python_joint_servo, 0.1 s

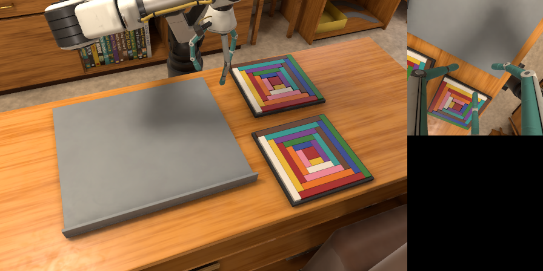R joints 132 33 -82 111 -64 102 83, 444 -43 147, 0 0 -100, -100 3 0, 89, tips 0 -51 200, 44 26 200, -44 25 200. Torso joints 132. Base. Camera 1136 -350 776, -58 24 -78, 33 94 4
arm.servo_j([2.296, 0.581, -1.431, 1.929, -1.124, 1.779, 1.450])
arm.gripper.move(0.089)
arm.move_thumb(0.000, -0.051, 0.200)
arm.move_index(0.044, 0.026, 0.200)
arm.move_middle(-0.044, 0.025, 0.200)
torso.move(0.132)
base.move(0.000, 0.000, 0.000)

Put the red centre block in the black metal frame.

finish()
